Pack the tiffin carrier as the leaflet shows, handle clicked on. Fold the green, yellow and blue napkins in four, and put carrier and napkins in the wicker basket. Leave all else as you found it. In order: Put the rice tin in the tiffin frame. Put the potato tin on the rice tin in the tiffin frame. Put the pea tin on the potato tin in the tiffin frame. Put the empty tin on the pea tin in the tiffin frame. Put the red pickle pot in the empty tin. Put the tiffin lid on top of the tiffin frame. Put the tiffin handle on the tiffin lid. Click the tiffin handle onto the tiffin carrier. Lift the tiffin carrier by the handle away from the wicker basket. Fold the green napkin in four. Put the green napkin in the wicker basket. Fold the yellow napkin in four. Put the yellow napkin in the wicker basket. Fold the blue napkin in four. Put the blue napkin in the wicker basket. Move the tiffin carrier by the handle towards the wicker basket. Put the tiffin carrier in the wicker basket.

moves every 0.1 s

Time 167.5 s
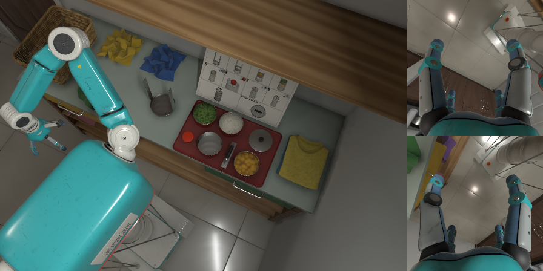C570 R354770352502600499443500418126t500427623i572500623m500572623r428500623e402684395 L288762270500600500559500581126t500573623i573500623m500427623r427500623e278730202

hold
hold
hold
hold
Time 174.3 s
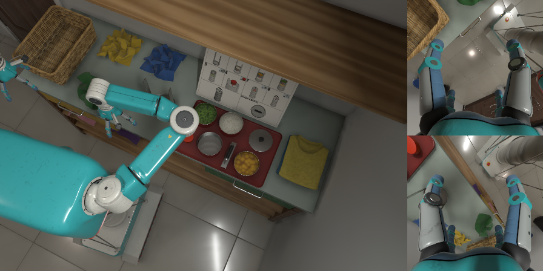C570 R417770371500600498405500530126t500427623i572500623m500572623r428500623e484729348 L319762410500600500594500467126t500573623i573500623m500427623r427500623e251731400

R500499500 B498446481
B497444485
B497443493
L499499499 B496442495
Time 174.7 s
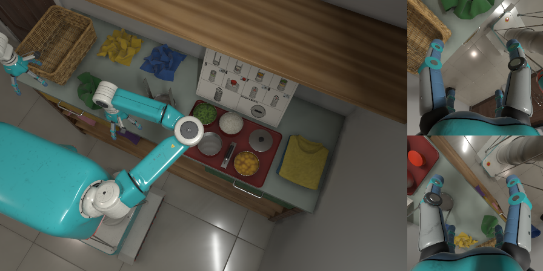C570 R421770369499600498407500537126t500427623i572500623m500572623r428500623e487729341 L327762415500600500592500460126t500573623i573500623m500427623r427500623e258731410

B495442496
B498442494
B509443484
B527443502
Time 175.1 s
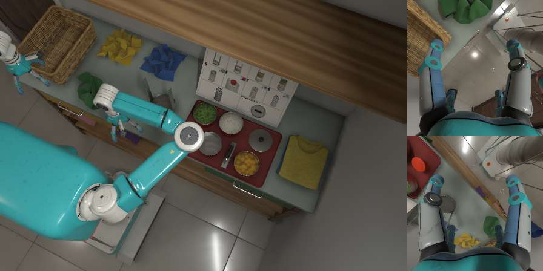C570 R425769366500600499409500542126t500427623i572500623m500572623r428500623e490728337 L332761416501600501590499456126t500573623i573500623m500427623r427500623e264731416

L503501506 B539446521
R497499505 B541447522
B535448522
R500498495 B522448523
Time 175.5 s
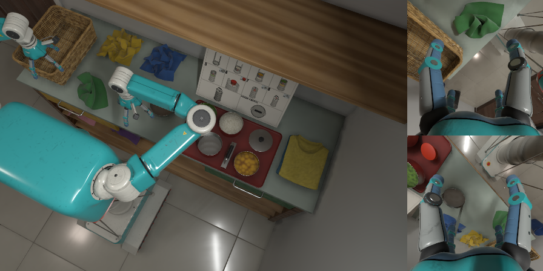C570 R433770383499600498409500542126t500427623i572500623m500572623r428500623e497729351 L342762433500600500589500455126t500573623i573500623m500427623r427500623e272731432

hold
hold
hold
hold
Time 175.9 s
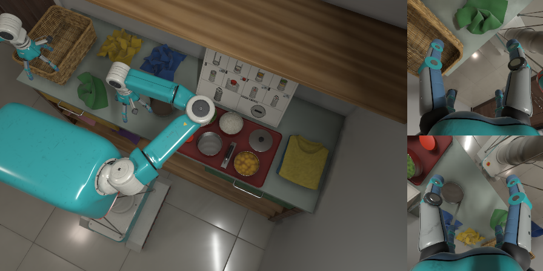C570 R430769386500600499407500537126t500427623i572500623m500572623r428500623e497729359 L336762432501600500592499460126t500573623i573500623m500427623r427500623e268730427

hold
hold
hold
hold
